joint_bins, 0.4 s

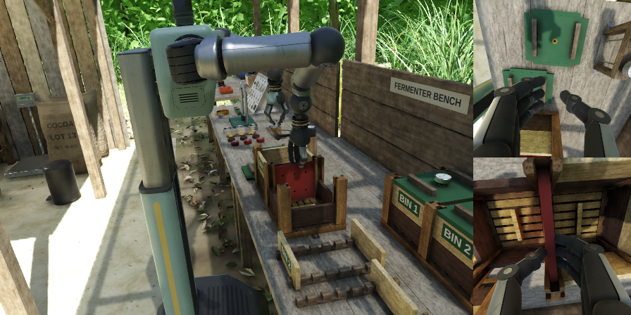R joints 94 14 -116 109 -61 -4 88, 414 -13 177, -1 7 -100, -10 99 7, 12, tips 0 -17 145, 23 13 147, 0 13 147, -23 13 147. L joints 111 77 -127 115 -73 -4 -48, 405 433 218, 0 1 -100, 99 10 0, 24, tips 0 22 145, 23 -20 147, 0 -20 147, -23 -20 147. Torso joints 843. Base. Camera 152 -1165 690, 2 93 -38, 99 -6 -8

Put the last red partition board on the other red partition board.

145 140 140 144 116 143 130 48 128 124 128 128 134 128 128 134 128 128 133 128 128 128 128 128 128 128 128 48 128 128 128 128 128 128 128 128 128 128 128 128 128 128 128 128
